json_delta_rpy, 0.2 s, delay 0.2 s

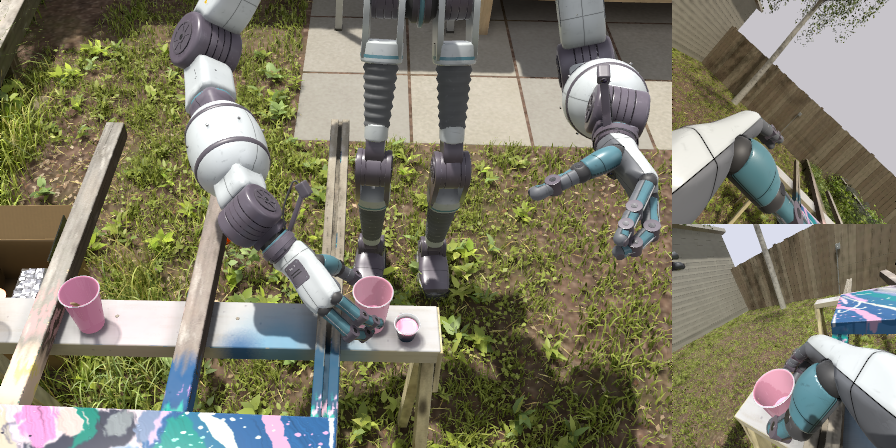R 718 -114 746, -16 73 -67, 98 22 0, 69, tips 22 13 154, 30 103 155, 6 103 154. L 777 175 1036, 64 -75 -17, -77 -62 -13, 119, tips 21 13 152, 30 -130 154, 6 -130 154. Camera 1498 -125 1747, -69 -4 -72, -5 100 0

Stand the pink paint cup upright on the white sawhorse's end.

{"right": {"position": {"x": 5.8, "y": -25.4, "z": 32.8}}}
